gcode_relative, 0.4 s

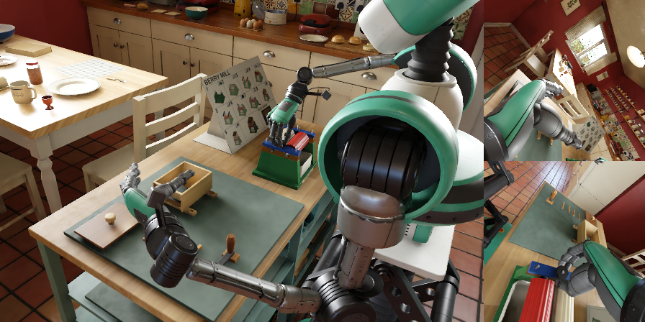R 399 -276 150, -1 -2 -100, 22 98 -2, 21, tips 13 28 124, 24 63 125, 6 64 125, -10 41 57, -22 40 52. L 410 280 322, 31 -95 8, -95 -30 12, 96, tips 15 12 123, 21 -106 124, 4 -106 125, -13 -107 122, -28 -104 102. Base. Camera -32 735 738, 42 -74 -52, -85 -52 5

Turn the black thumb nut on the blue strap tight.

T1 G91 G1 X0.3 Y-0.3 Z0.1 A0.0 B-0.2 C-6.7 S5.9
